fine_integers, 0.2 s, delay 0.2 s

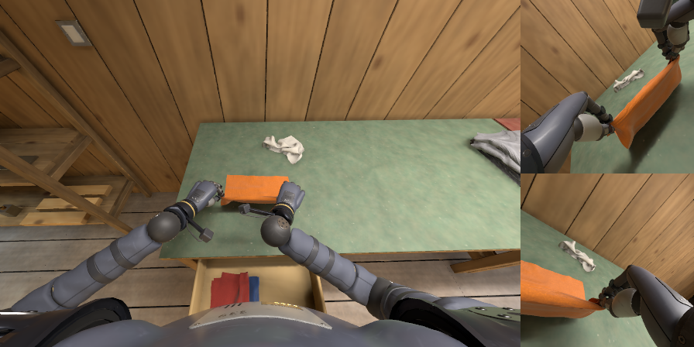R 451 -96 912, 43 -19 -88, 81 -35 47, 0, tips 15 43 124, 23 51 126, 3 49 125, -12 47 122, -27 49 109. L 446 146 912, 43 -19 -88, -80 37 -47, 0, tips 14 -42 125, 22 -50 126, 9 -51 127, -12 -47 121, -27 -49 109. Base. Head 0 52. Camera 125 0 1453, 62 0 -79, 0 -100 0
45084,-9592,91157,22607,14878,3752,0,1500,4283,12410,2251,5089,12582,340,4868,12450,-1218,4719,12181,-2735,4899,10906,44576,14578,91191,-15141,23747,-5895,0,1426,-4227,12532,2215,-5031,12562,855,-5076,12701,-1207,-4709,12115,-2713,-4881,10907,0,0,0,5,9069

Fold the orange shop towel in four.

40302,-9716,87397,23185,13909,3438,15,1979,7588,10561,1845,3018,11561,496,4051,11983,-1218,4713,12180,-2741,4893,10906,39698,14518,87387,-14719,24078,-5985,0,1928,-7992,10611,1840,-2921,11493,483,-3748,11919,-1204,-4705,12116,-2706,-4878,10907,-3,0,0,-1,9068
